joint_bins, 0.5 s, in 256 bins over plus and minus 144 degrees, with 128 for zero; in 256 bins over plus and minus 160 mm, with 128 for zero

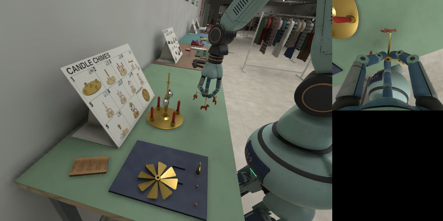R joints 48 9 132 10 35 105, 220 -257 106, 0 0 -100, -94 -33 0, 10, tips 0 -12 146, 12 7 146, -12 6 146. Torso joints 282. Base. Camera 440 390 423, -5 -84 -55, -100 1 8

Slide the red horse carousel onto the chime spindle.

117 124 115 125 145 143 0 128 128 128 128 129 129 128 128 128 128 128 128 128
